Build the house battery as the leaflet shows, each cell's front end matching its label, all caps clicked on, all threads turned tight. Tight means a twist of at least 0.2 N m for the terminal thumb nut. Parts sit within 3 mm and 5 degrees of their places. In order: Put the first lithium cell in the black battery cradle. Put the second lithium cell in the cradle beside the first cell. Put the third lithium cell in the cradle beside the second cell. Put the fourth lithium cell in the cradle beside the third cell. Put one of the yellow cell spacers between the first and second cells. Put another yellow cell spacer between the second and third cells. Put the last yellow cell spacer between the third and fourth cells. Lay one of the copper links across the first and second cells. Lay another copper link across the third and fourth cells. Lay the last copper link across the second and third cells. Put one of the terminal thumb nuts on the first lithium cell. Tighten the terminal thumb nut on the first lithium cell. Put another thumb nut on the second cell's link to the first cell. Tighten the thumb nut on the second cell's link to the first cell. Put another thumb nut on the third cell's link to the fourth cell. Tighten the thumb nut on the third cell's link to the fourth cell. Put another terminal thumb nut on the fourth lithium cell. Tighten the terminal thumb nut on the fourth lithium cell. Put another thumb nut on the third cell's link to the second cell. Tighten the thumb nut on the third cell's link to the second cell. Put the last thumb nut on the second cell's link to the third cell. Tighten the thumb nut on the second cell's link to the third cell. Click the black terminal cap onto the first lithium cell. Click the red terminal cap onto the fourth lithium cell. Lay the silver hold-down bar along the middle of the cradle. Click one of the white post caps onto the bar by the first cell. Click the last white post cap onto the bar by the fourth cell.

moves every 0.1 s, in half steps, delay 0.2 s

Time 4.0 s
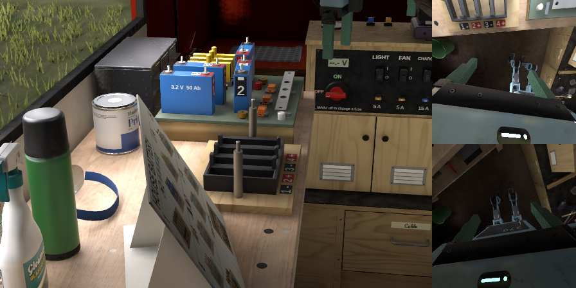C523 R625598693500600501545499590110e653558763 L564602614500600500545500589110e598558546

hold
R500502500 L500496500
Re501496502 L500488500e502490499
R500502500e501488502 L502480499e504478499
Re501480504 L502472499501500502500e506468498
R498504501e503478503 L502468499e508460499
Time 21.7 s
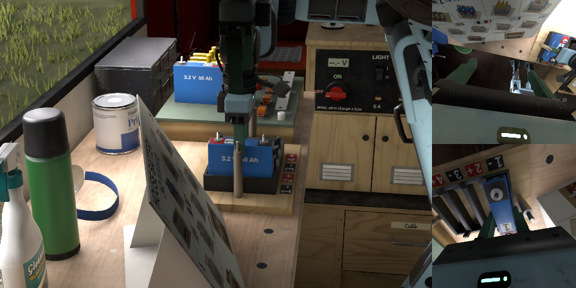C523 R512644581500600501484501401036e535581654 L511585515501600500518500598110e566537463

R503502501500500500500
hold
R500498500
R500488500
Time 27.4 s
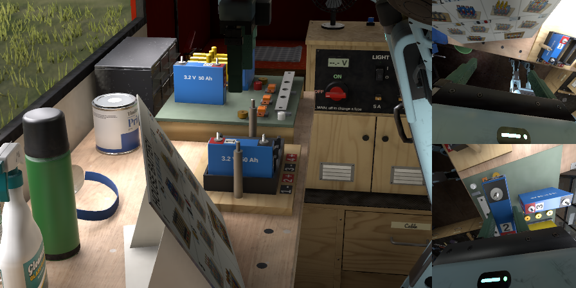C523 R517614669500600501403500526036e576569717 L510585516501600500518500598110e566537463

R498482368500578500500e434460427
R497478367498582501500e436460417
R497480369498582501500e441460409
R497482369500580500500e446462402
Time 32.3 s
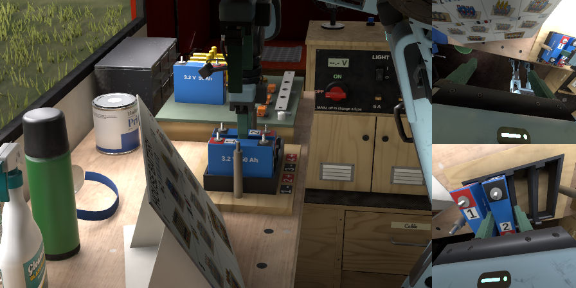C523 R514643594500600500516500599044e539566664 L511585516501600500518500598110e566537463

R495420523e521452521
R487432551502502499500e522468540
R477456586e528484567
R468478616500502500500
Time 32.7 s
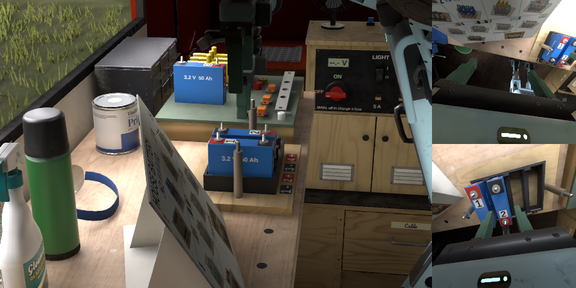C523 R514627598499600501516500599044e542558667 L511585515501600500518500598110e566537463

R464488629500504500500
R466494633500504500512
R465492631500504500500e542512577
R463492632500504500500e543506565
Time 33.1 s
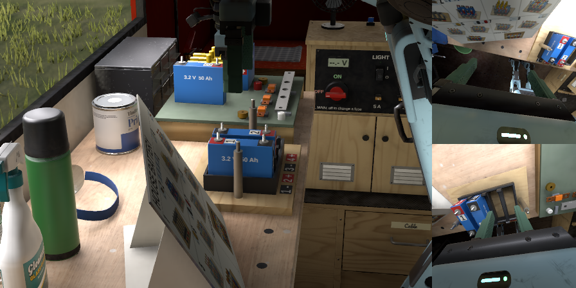C523 R507622622500600500518500598044e548558683 L511585516501600500518500598110e566537463

R463492632500504500500
R465492631503504501500
R465492631503504501500
R464492629500504500500e526510531
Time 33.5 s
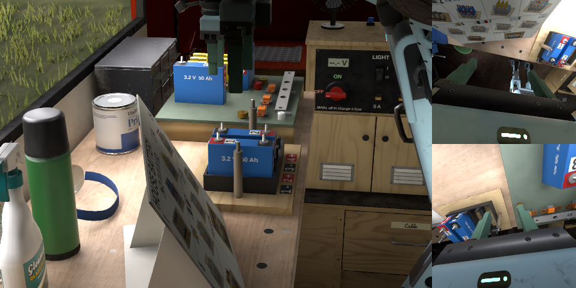C523 R499621651500600500521500598056e558560699 L511585515501600500518500598110e566537463

R466494621e521506522
R473494604501502502500
R481500577503502501500
R485508552
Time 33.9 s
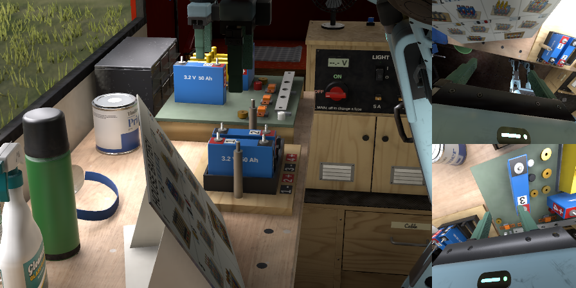C523 R492619677500600500523500597056e563563706 L511585516500600500518500598110e566537463

R490512524
R496512509
R499508503
hold
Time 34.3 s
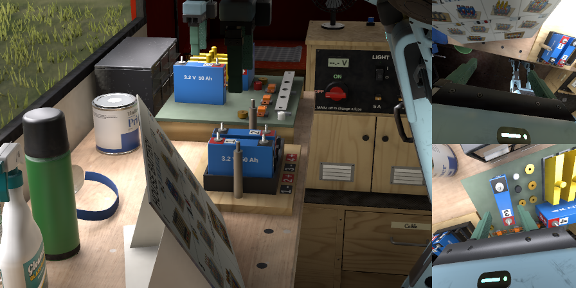C523 R490621687500600500524499597056e564565707 L511585516501600500518500598110e566536463

hold
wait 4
R500508500
R500518500499498498500
R502532499
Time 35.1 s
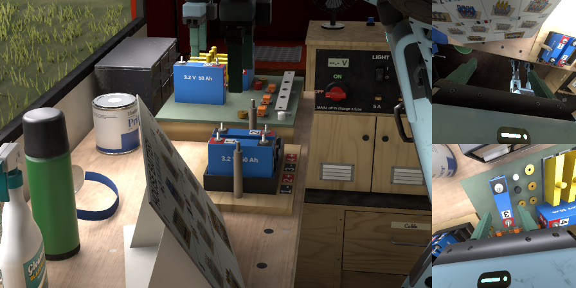C523 R490622687500600501524499597056e564566708 L511585515501600500518500598110e566536463

R502540499
R501544502500498500500
R500540500
R500530500e498506501
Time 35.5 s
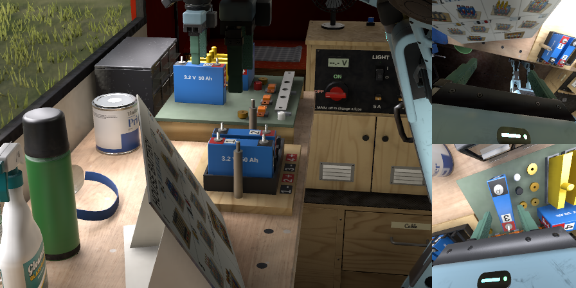C523 R490628687501600500523499597056e564569708 L511585515501600500518500598110e566536463

R500518500500500500460
R500508500500500500460
R500502500500500500460
R500502500500500500464
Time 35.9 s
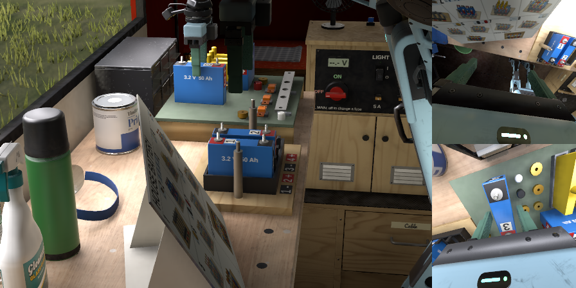C523 R490634687501600500522499598046e563571708 L511585515501600500518500598110e566537463

R500498500
R500488500
R499474498
R501448493
R504432486499498503500
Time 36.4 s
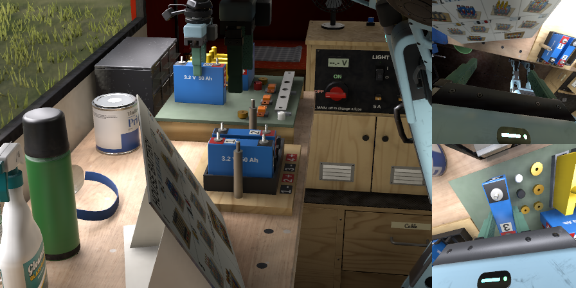C523 R490635687501600501522499598036e563571708 L510585516501600500518500598110e566537463

R508436477499488503500
R511458471500474500500
R514476456500454500500e499484494
R519490439500438500500e496490493
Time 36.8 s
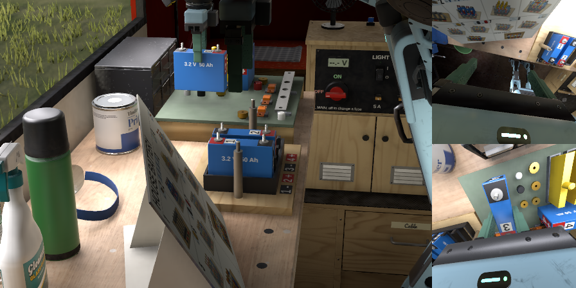C523 R491624685501600500519500598036e564567708 L511585516500600500518500598110e566537463

R522492428500426500500e493496492
R526494426500422500500e491500491
R524496432500420500500e490498490
R523496435501418502500e489496488
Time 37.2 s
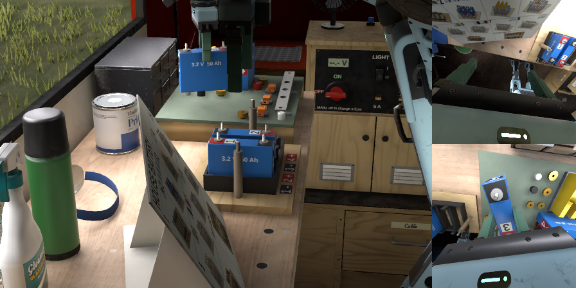C523 R494622673501600500475500597036e563566707 L510585516501600500518500598110e566537463

R523498437500420500500e489498488
R522496436498420501500e485500485
R521494438498420501500e484498484
R522496440500418500500e483498482
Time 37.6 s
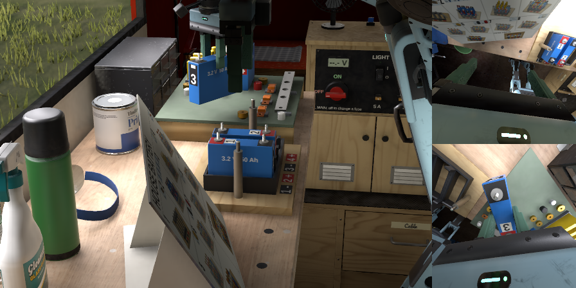C523 R499623659501600501425500566036e561566705 L510585516501600500518500598110e566537463

R522496440500418500500e481498478
R522494440501420502500e481500478
R521496438501420502500e479500475
R523498437500418500500e478500473
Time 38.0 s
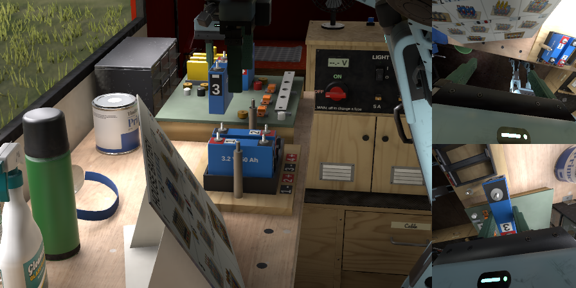C523 R504623646501600500401501510036e557566701 L510585516501600500518500598110e566537463

R522494436500418500500e477502471
R523496435500418500500e475504468
R523498435500420500500e475500463
R522494433498422501500e476498461
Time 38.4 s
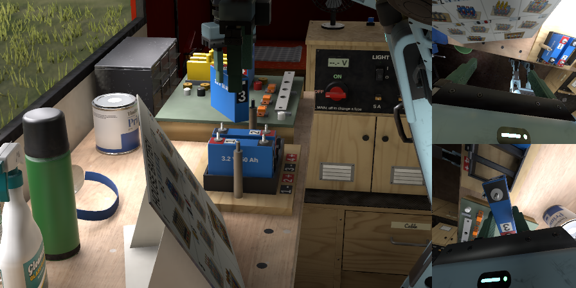C523 R508623632500600501413501451036e552567695 L510585516501600500518500598110e566537463

R523496435500430500500e476502461
R521496443501442502500e478504464
R515496453500456500500e483500468
R512496464500468500500e488498475
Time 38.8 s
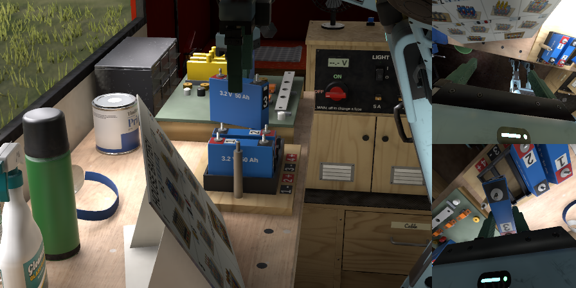C523 R513624618500600501454501411036e547567687 L510585516501600500518500598110e566537463

R511496474498476501500e492498482
R508500482498482501500e495502491
R505504488500490500500e495504491
R502502492500496500500e497502495
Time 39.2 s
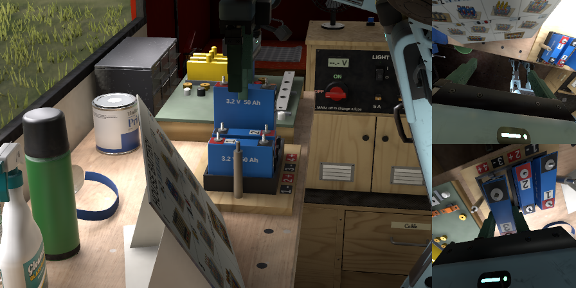C523 R516624609500600501479501402036e544568681 L510585515500600500518500598110e566537463

R503504496e499502498
R502504499e499502498
R500498500e501494497
hold
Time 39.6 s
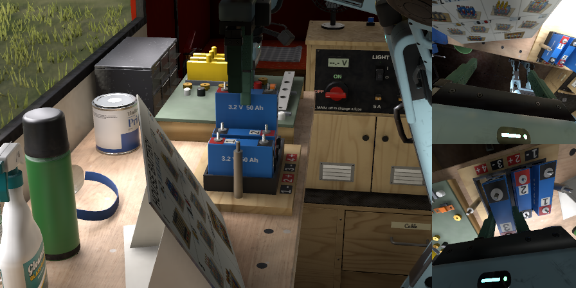C523 R516627608500600500484500401036e543569680 L510585515501600500518500598110e566537463

hold
hold
hold
hold
hold
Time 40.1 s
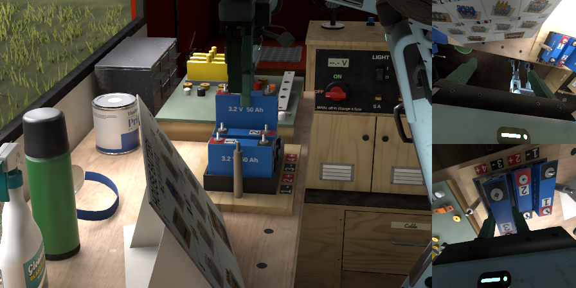C523 R516627608500600500484500401036e543569680 L510585516501600500518500598110e566537463

R504498498501498502500
R504504498
R504512498
R502518499
R502528499502500499500
R500536500
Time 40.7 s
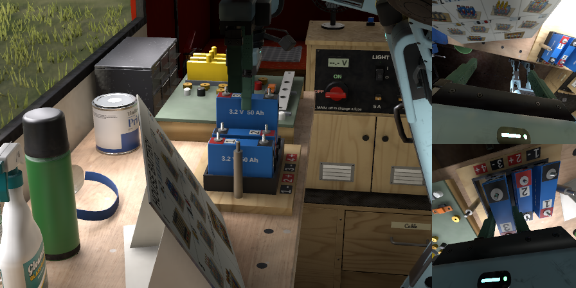C523 R517629607499600501485501401036e543570680 L511585515501600500518500598110e566537463

R500540500
R500540500
R503530501
R503520501
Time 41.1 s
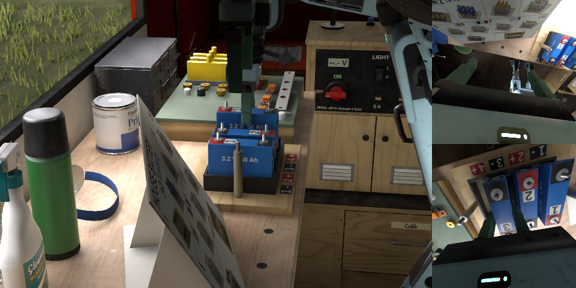C523 R517638607500600502485502401036e542575679 L510585515501600500518500598110e566537463

R500506500
R500498500500500500500
hold
hold
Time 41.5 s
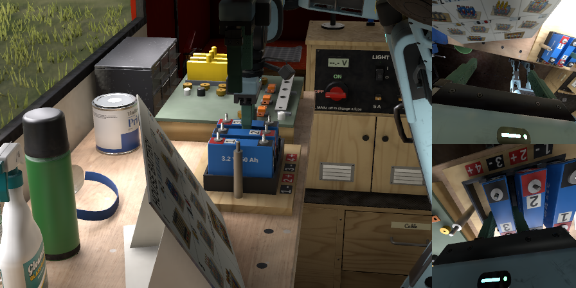C523 R517644607500600502485501401036e541578679 L511585516501600500518500598110e566537463

R500502500500500500510
R500502500500500500508
hold
hold
R501494502e501490502
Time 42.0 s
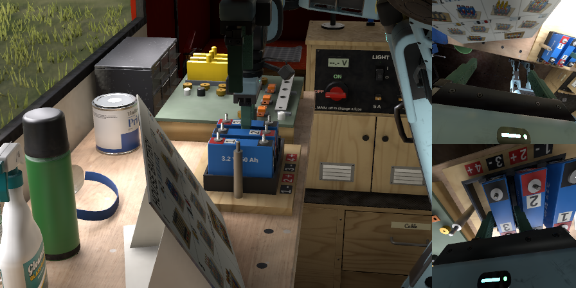C523 R517644607500600501485501401044e541579679 L511585515501600500518500598110e566537463

R503480501e503482501
R502458499e504472498
R499432498
R500422509500502500500
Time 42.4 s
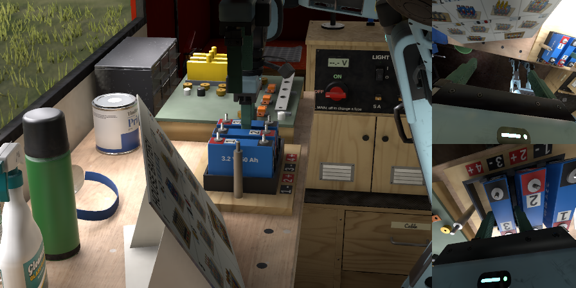C523 R517643607500600501485501401044e541577679 L511585516501600500518500598110e566537463

R501424527500506500500
R503446555500516500500
R503470588500528500500e542486573
R503486613500538500500e557490587
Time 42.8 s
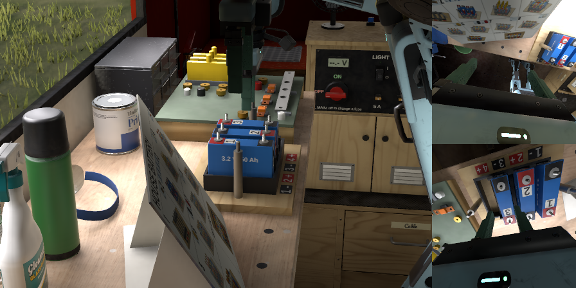C523 R517627610499600501483501402044e544569682 L511585515501600500518500598110e566537463

R503492626500546500500
R504492632500552500500
R504496632499554498500
R503492633499558498512e581506572
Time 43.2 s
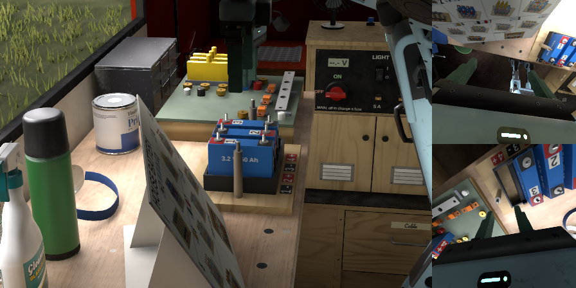C523 R517622632499600501457500410044e555567699 L511585516500600500518500598110e566537463

R503492633500560500500e582502562
R504492632502560499500
R503492633502560499500
R503494633500560500500
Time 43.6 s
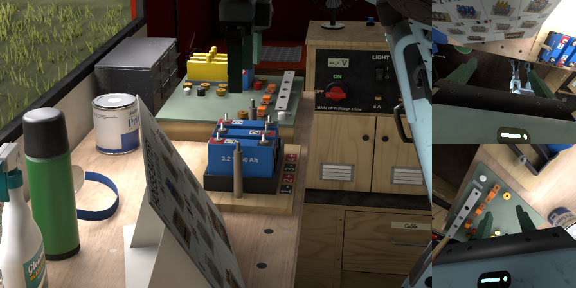C523 R518621661500600500423500436056e573569715 L511585516501600500518500598110e566537463

R503494633500558500500
R503494633500554500500e554510523
R503494633502552499500e545502516
R503492622502546499500
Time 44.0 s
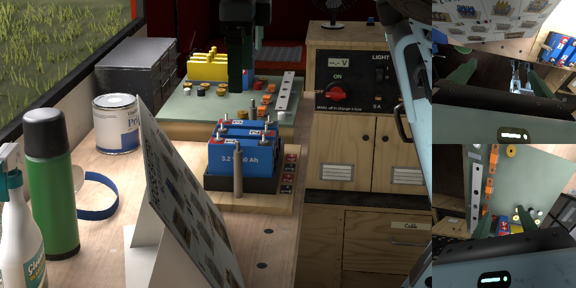C523 R519620689500600500403500475056e588573724 L511585516501600500518500598110e566537463

R503494605500536500500
R501500584500526500500
R501504559502516499500
R499510532502510499500
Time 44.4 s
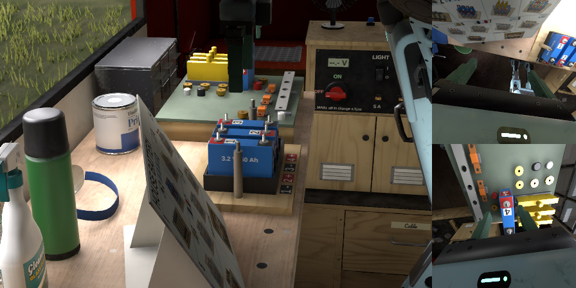C523 R520619715501600500400501509056e595575727 L511585516501600500518500598110e566536463

R499512514
R500510504
R500506500
hold
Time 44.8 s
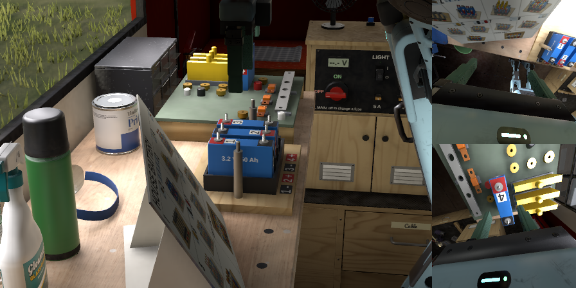C523 R520620724501600500402501518056e596576727 L511585515501600500518500598110e566536463

hold
R500500500
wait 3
R500508500
R499520498
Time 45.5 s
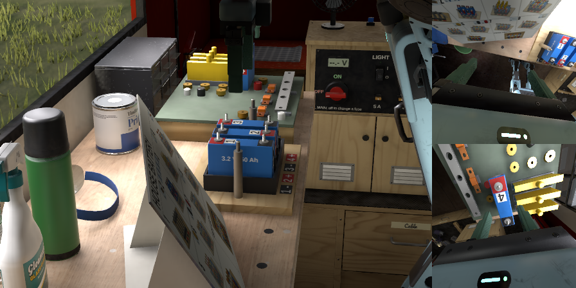C523 R520621724501600500402501518056e596576727 L511585515501600500518500598110e566536463

R501534497
R502542499
R500544500
R499540498
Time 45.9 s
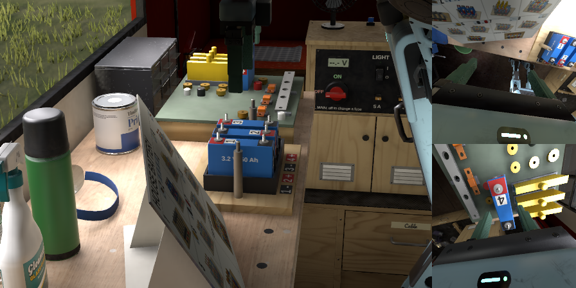C523 R520626724501600500402501517056e597577727 L511585515501600500518500598110e566536463

R499532498501498502500
R500520500501498502460
R501508502500500500460
R500502500500500500460
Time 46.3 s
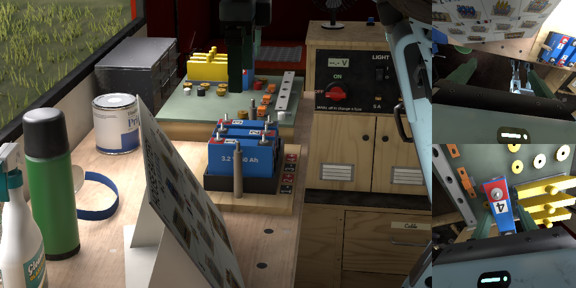C523 R520634724501600501401501517056e597580728 L511585516501600500518500598110e566536463

R499500498500500500464
R500498500
R500488500
R499474498e502484499
R499446489
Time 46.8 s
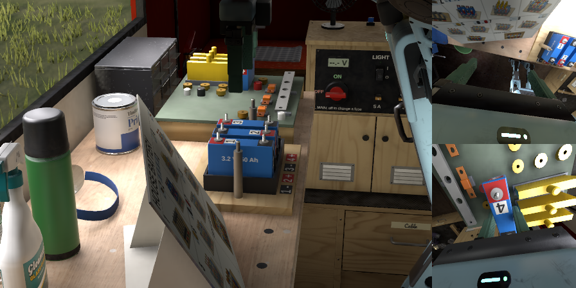C523 R520635724501600500401501517036e597580728 L511585516501600500518500598110e566536463

R499428478501498502500
R500430454498486501500
R500448429500474500500
R499466402500460500500
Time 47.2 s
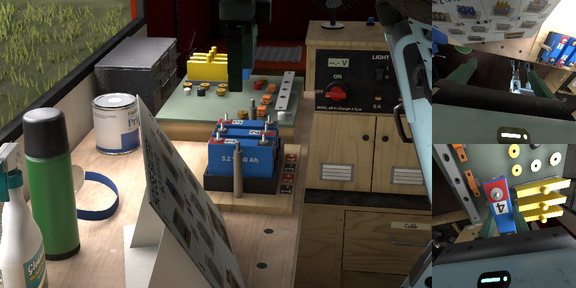C523 R520625721501600501401501515036e597577728 L511585516500600500518500598110e566537463

R497474383500452500500
R499476373500444500500e462480485
R500476368501440502500e454476479
R500476368500436500500e447476474
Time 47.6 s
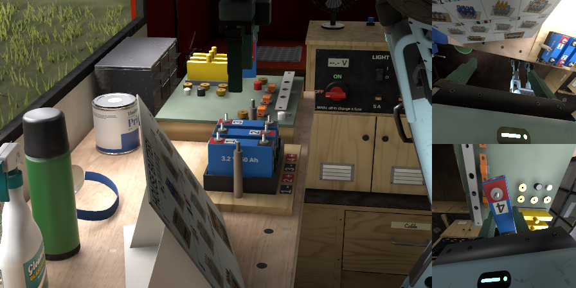C523 R520619700501600501401501484036e593575726 L510585516501600500518500598110e566537463

R500476368500434500500e438472466
R498478368500434500500e430470456
R499478370500434500500e426474449
R498476368500436500500e426478445
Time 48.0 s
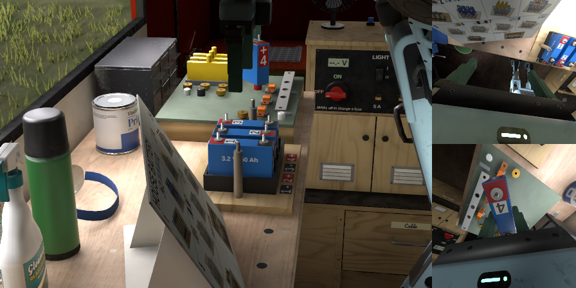C523 R520615671500600501420501440036e581569720 L510585516501600500518500598110e566537463

R499476370500438500500e425476434
R499476373500442500500e427474426
R499478377500448500500e433480425
R499488395500458500500e445484430
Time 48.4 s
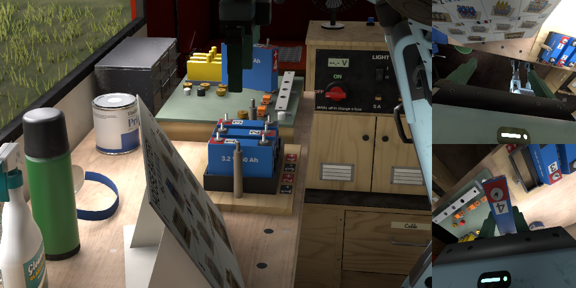C523 R519611643500600501456501410036e565564708 L510585516500600500518500598110e566537463

R500500418500468500500e458490441
R499526448500482500500e471508464
R499546473e481520483
R500550491e488526495
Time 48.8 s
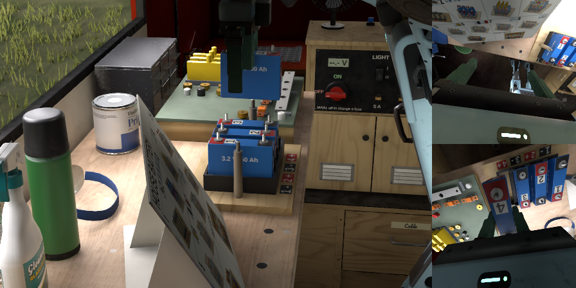C523 R519611623500600501484501401036e553561693 L510585515501600500518500598110e566537463

R501542497e494522501
R500530500e496514502
R501520502e499510503
R501514502e498508501
